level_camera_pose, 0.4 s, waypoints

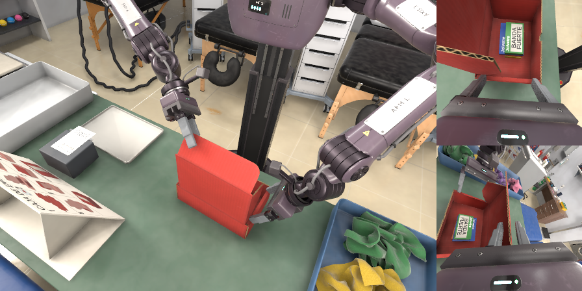R -29 475 460, 38 50 -77, -40 -67 -63, 26. L 163 641 398, -44 86 27, 53 0 85, 100. Base. Camera 1508, 4 72 69, 100 -6 0
R493619365538550423460433437026 L541660350456586527553500585100 B500500500

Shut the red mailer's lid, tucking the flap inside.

R490616369539549422460433438039 L541663350457586527553500585100
